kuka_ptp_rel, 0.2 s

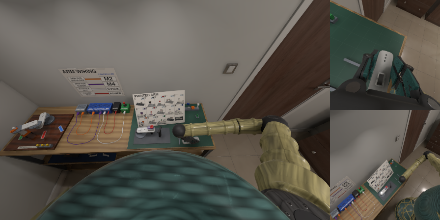R joints 62 40 75 125 44 114 167, 482 -198 74, 15 -59 -80, -97 -25 0, 43. Torso joints 843. Head 4 52. Camera 124 4 884, 61 4 -79, 7 -100 0

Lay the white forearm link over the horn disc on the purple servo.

PTP_REL {A1 2.19, A2 -1.42, A3 -2.53, A4 2.03, A5 -2.85, A6 -0.36, A7 -4.86}
GRIP(33.0)
